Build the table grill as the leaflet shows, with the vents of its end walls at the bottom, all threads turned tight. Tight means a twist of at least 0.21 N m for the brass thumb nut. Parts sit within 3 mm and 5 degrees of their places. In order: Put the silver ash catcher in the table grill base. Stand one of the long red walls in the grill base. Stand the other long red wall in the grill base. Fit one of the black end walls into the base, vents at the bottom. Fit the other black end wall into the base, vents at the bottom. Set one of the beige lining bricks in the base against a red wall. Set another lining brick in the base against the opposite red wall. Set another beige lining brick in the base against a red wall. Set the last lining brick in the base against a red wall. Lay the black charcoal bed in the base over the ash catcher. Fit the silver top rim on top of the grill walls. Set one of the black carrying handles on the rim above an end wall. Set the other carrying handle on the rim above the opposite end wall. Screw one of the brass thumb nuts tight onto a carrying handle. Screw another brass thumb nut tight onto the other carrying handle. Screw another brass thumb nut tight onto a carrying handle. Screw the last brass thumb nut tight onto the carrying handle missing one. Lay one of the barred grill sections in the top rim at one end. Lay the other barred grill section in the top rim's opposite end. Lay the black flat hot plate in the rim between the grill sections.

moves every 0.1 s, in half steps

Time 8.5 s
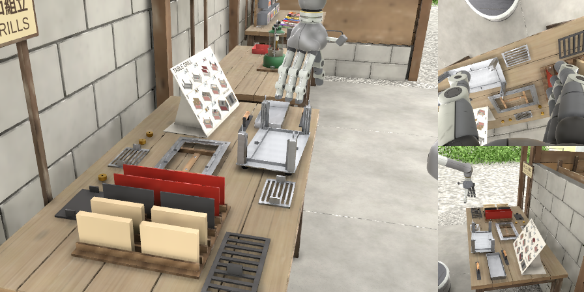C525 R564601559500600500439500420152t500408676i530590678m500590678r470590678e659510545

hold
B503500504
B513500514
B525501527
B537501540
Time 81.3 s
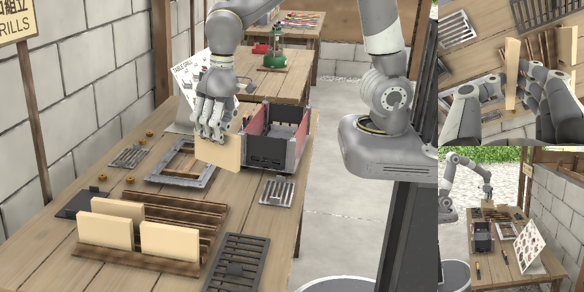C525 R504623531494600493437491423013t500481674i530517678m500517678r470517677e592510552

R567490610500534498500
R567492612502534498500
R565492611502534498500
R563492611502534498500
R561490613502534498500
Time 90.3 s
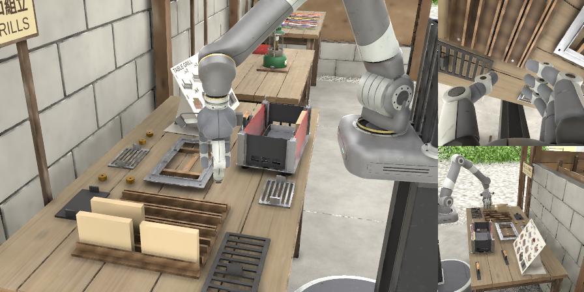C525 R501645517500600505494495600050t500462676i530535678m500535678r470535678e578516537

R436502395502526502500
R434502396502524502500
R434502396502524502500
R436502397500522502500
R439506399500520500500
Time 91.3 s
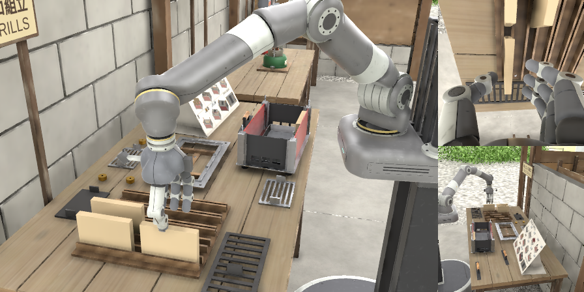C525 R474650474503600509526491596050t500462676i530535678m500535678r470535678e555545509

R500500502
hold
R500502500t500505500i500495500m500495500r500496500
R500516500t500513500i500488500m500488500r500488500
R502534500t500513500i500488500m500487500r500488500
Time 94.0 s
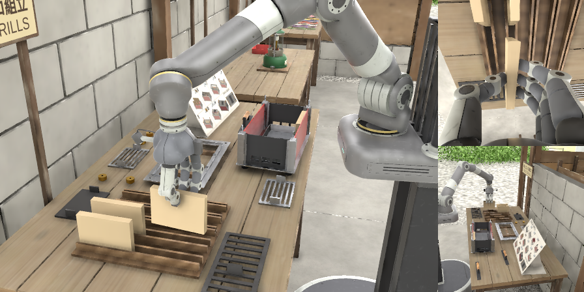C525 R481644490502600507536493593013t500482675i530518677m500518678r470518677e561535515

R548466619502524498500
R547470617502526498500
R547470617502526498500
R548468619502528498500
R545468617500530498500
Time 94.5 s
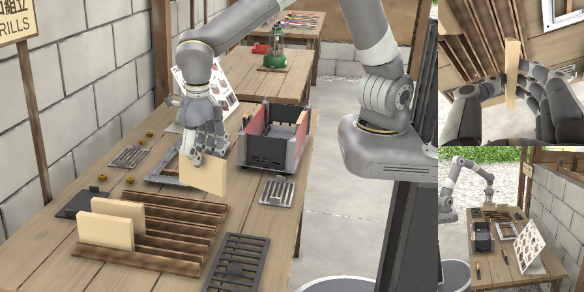C525 R494636523504600506559492581013t500482675i530518677m500518678r470518677e575520530

R545470617500532498500
R548470619502532498500
R548468619502534498500
R545468617502534500500
R546470619502534500500
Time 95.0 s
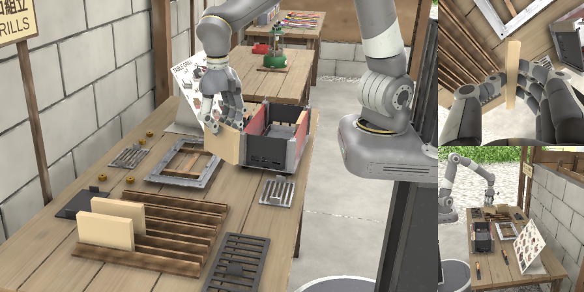C525 R507628555506600504581493558013t500482675i530518677m500518678r470518677e588511544

R546470619502534498500
R545468617502534498500
R545468617502534498500
R548468619502534498500
R548470619502534498500
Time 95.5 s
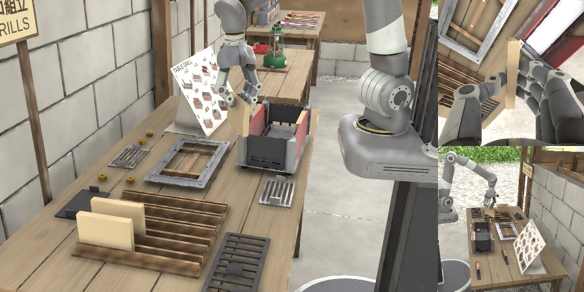C525 R520619588508600502595492529013t500482675i530518677m500518678r470518677e597508553

R545470617502534500500
R546470619502532500500
R546470619500532500500t500525488r500485494
R545472617500530498500
R546476619502530498500
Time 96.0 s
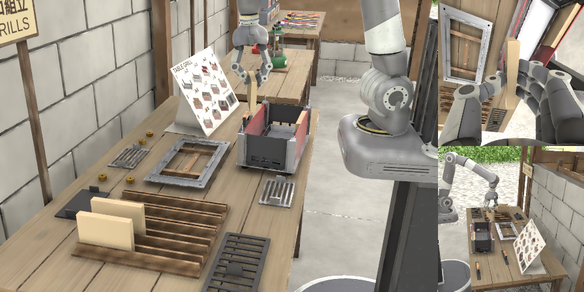C525 R532612621508600499600492498013t500482675i530517677m500518678r470518677e596508559

R548486619502528500500
R548500619502526500500
R547518617502526500500
R539550600502524500500
R530574579502520500500
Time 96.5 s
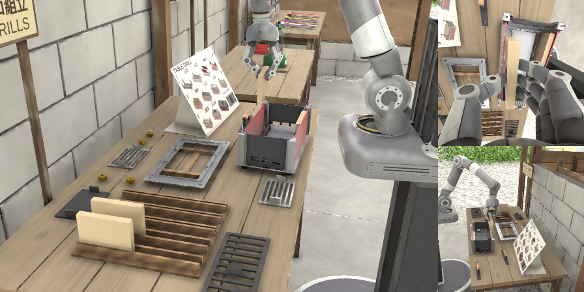C525 R545618651508600497596491474013t500482675i530517677m500518678r470518677e581514568

R518574546502514500500
R506558517502508500500
R500532500502504502500
hold
R500498498502500500500
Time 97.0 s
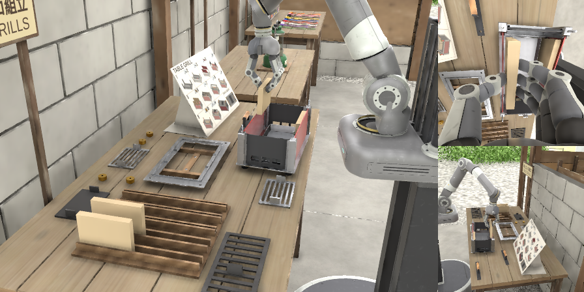C525 R546629656508600497594492468013t500482675i530517677m500518678r470518677e573519574

hold
R498500498
R498510500
R496522501
R494538501
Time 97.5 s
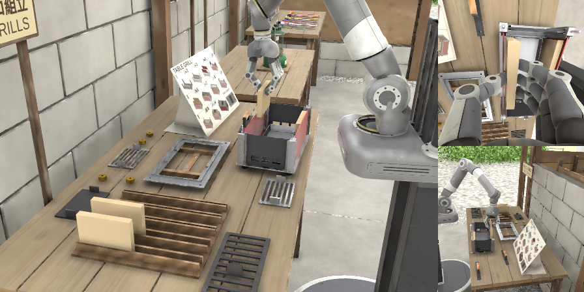C525 R545632656508600497594492468013t500482675i530517677m500518678r470518677e571520574

R496550501500500502500
R500554502503500506500
R502550500503500510500
R504540498507500519500
R504532498512500531500
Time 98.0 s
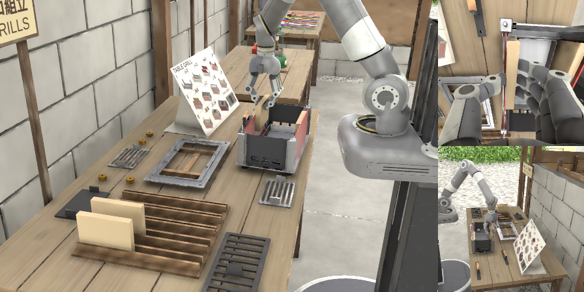C525 R545646656497600501595503468013t500481675i530517677m500517677r470517677e569522577

R506522497513500539500
R504516498513500539500i500487496
R502514500515500538500
R502512498513500537500t500528486i500489497m500488496r500488496
R500506500509500525500
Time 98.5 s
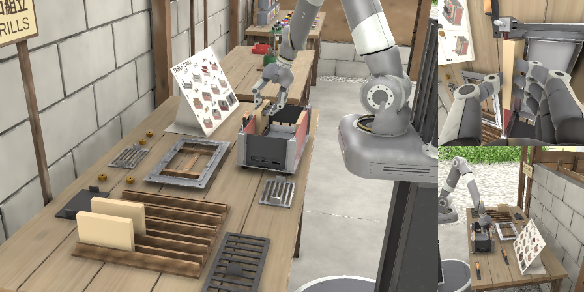C525 R547651655467593512588535469013t500478677i530515676m500515676r470515675e586515581

Ri500491498m500490498r500490498
hold
hold
R486498504t500524488i500493498m500492498r500493498
R481498507501500504500t500510496i500497499m500497499r500497499
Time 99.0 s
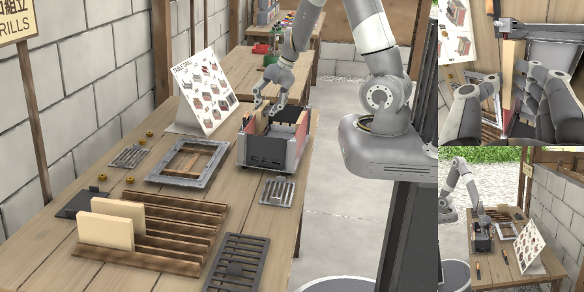C525 R547651656466593512588537470014t500478677i530515676m500515676r470515675e587515581

R481502507500500502500t500499500i500501500m500501500r500501500
R482506504499500496500t500498500i500501500m500501500r500501500
R480514505494500487500t500496500i500501500m500501500r500501500
R478520505491500477500t500495500i500501500m500501500r500501500
R478526505490500473500t500494499i500504500m500504500r500504501
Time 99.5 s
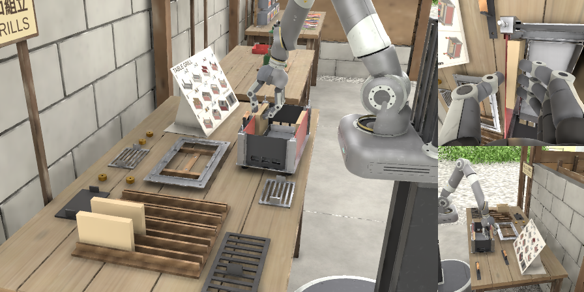C525 R544654657479597508592523468026t500474677i530523677m500523677r470523677e578519581

R482524502490500473500t500497499i500504500m500504500r500505501
R488514502494500483500t500499499i500503500m500503500r500505501
Ri500502500m500502500r500503501
Rm500500501
hold
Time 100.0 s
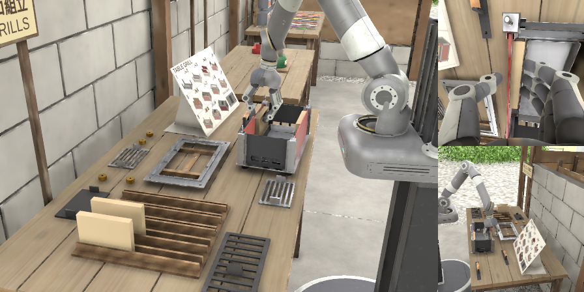C525 R543657657489599504594512467034t500472676i530529678m500529678r470530678e569524581

Ri500499501r500499500
Rm500498500r500498500
R504500499t500497500i500501501m500501500r500501500
R514502496i500501500
R515502494t500498500r500501500
Ri500499499m500499499r500498499
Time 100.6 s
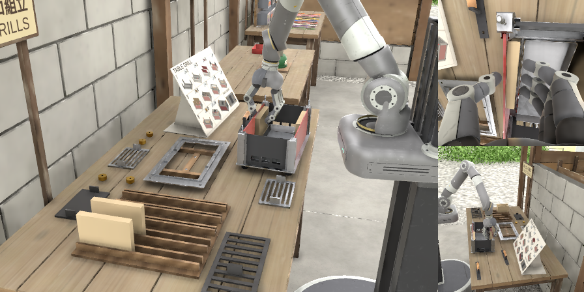C525 R545657656489599504594512467037t500470676i530530679m500530679r470531678e570523581

Rr500498500
R500500500
Rr500499500
hold
hold
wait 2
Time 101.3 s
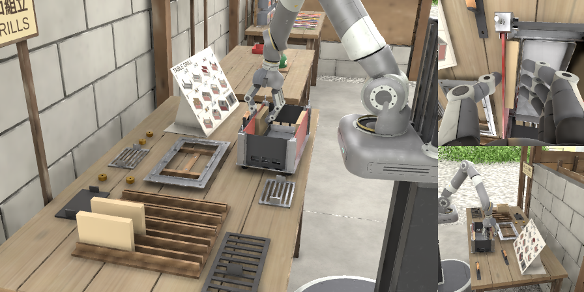C525 R545657656489599504594512467036t500469676i530528678m500529678r470529678e570523581

R500472498
R500440498
R502414500
R500402500e549468470
R500412500e547474474
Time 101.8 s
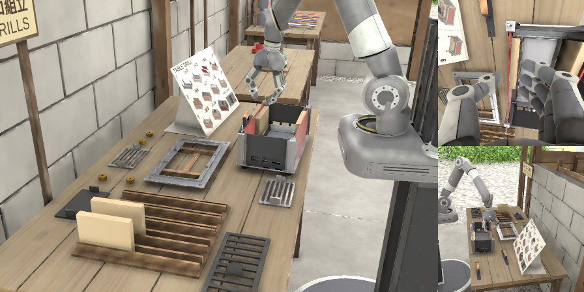C525 R545637656488599505594513467036t500469676i530528678m500529678r470528678e579517574

R502432502
R500462500
hold
hold
hold
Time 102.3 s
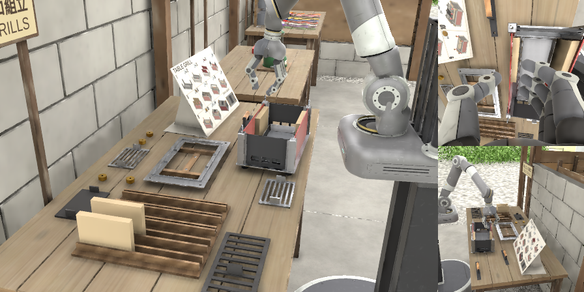C525 R545630656489599504594512467036t500469676i530528678m500529678r470528678e583514572

B499500501
B493500507
B482500518
B469499532
R504498498500498500500 B458498544
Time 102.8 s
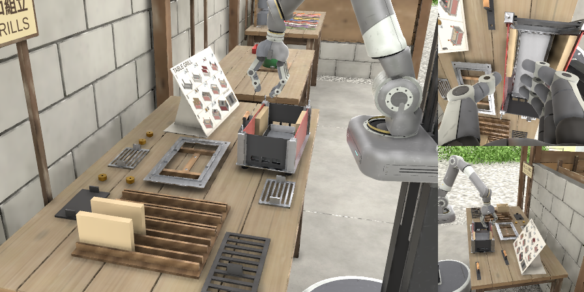C525 R548631648489599503596512474036t500469676i530528678m500529678r470528678e590514568

B449498552
B443497558
R502498500 B439496563
B438496563
B440497559
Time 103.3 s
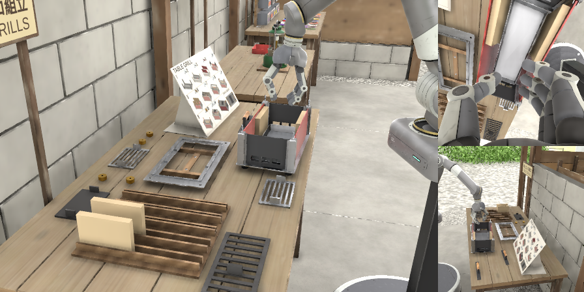C525 R561630625488599500599512498036t500469676i530528678m500529678r470528678e619514557

B446497554
B453498548
B462498538
R498502502 B474499526
B487499513
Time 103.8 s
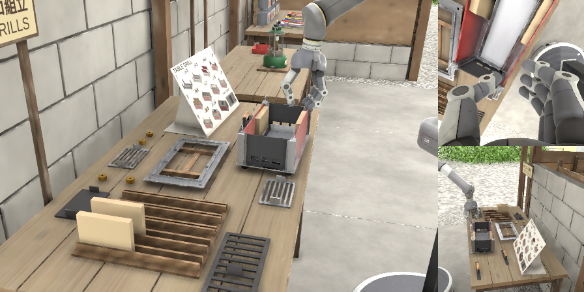C525 R572630613488599499598512512036t500469676i530528678m500529678r470529678e642514554

R496502502 B500499503
B513499500
B525499501
B535500504
B544500505
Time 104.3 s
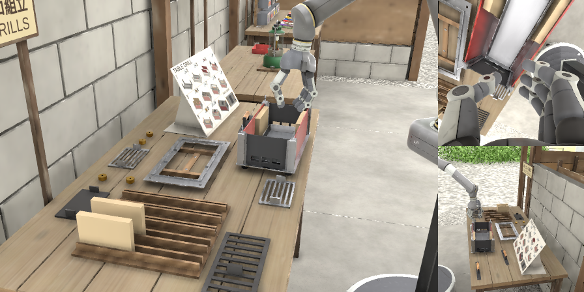C525 R560630609488599498598512512036t500469676i530528678m500529678r470528678e633514551

R500500498 B552500503
B558500501
B562500501
B565500501
B564500501
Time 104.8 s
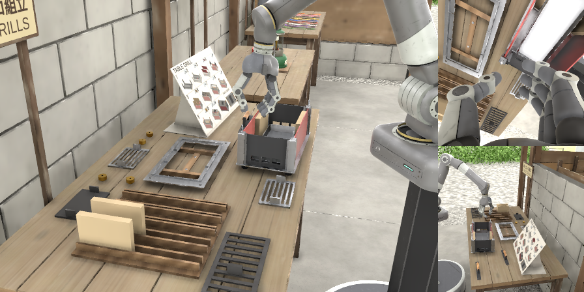C525 R528630598488599499599512513036t500469676i530528678m500529678r470528678e603514541

B561500500
B556500500
B550500500
B541500500
B531500500
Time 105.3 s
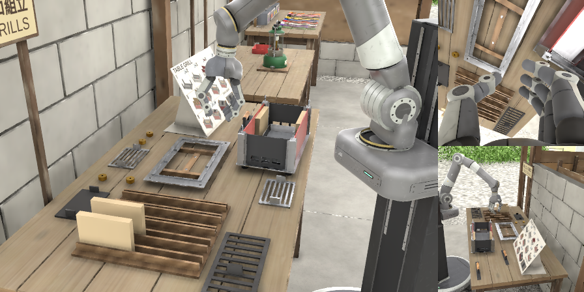C525 R502631589489599499599511513036t500469676i530528678m500529678r470528678e575514531

B520500500
hold
hold
hold
hold
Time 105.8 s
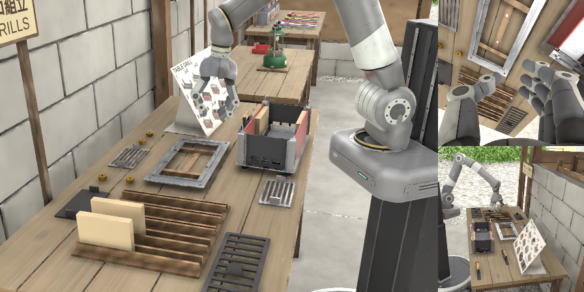C525 R499630588488599499598512513036t500469676i530528678m500529678r470528678e570514529

hold
hold
hold
hold
hold
R485504480500494500500
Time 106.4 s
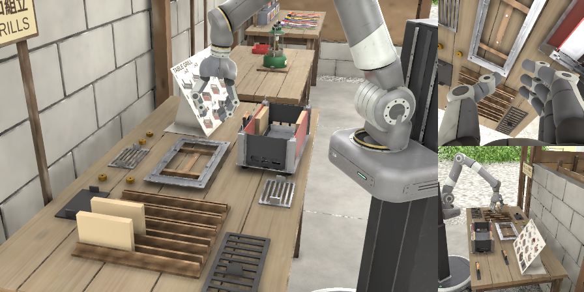C525 R499630589488599499599512512036t500469676i530528678m500529678r470528678e570514530

R468508456500488498500
R451512430501480496500
R436514411501472496500
R429516402501464494500
R427518401503460494500
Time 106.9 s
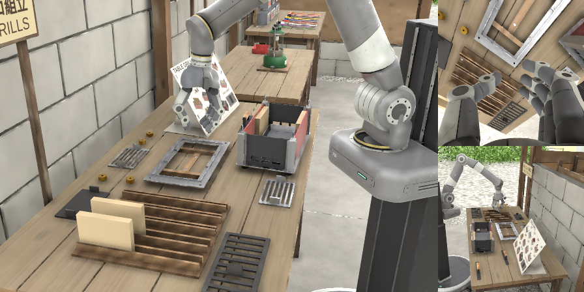C525 R485634569493600497594508534036t500469676i530528678m500529678r470528678e563518524

R428518398503458494500
R428516398503456494500
R428516398503454496500
R428518398503454496500
R429518400505454495500
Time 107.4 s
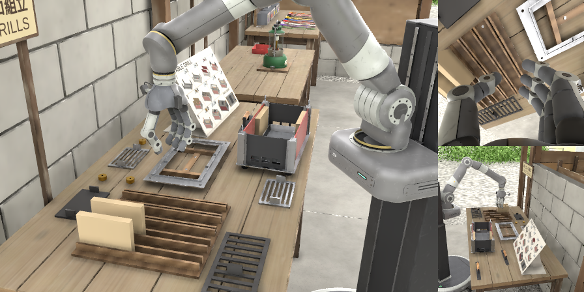C525 R466639541500600500571500570036t500469676i530528678m500529678r470529678e551527514

R428518398505456495500
R428518398504458498500
R429518400504460499500
R431520402506464499500
R436524407504468499500
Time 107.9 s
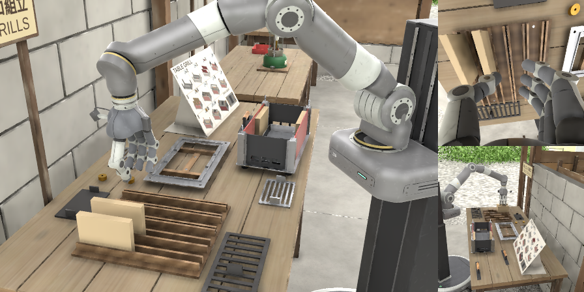C525 R446644513503600507538493592036t500469676i530528678m500529678r470528678e538543503

R453530431502476500500
R471532461502486500500
R488520483500494502500
hold
R500498500
